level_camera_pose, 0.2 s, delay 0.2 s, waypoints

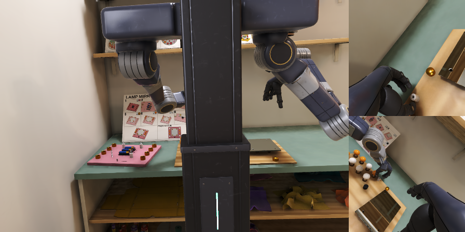R 420 205 1177, -3 99 14, -21 -14 97, 96, tips 15 -12 123, 21 106 124, 4 106 125, -13 107 122, -28 104 102. L 247 407 1391, 0 100 -1, -48 0 -88, 30, tips 15 -24 125, 23 -69 126, 6 -69 125, -10 -40 66, -22 -39 60. Base. Camera 460, -1 20 98, 100 6 0
R605551544497599514479486597096t500500500i500500500m500500500r500500500l500500500 L562602598500600499452500412030t500500500i500500500m500500500r500500500l500500500 B500500500

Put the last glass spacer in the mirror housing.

R605551544497599513479486597096 L562607598500600500452500412014t500492500i500511500m500508500 B500499500
